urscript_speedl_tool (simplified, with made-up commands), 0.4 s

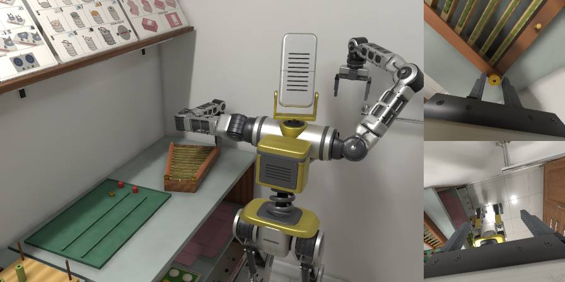R 578 526 1575, 0 100 0, 90 0 -44, 110. L 24 884 1876, 0 100 1, -27 -1 96, 35. Base. Camera 960, 0 42 91, 100 1 0

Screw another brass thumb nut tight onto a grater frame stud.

right: speedl(in_tool([0.000, 0.000, 0.000, 0.00, 0.00, 0.00]), a=5)
right: rq_move(0)
left: speedl(in_tool([0.001, 0.000, -0.001, 0.00, -0.01, -1.97]), a=5)
left: rq_move(174)
set_base([0.000, 0.000, 0.000])
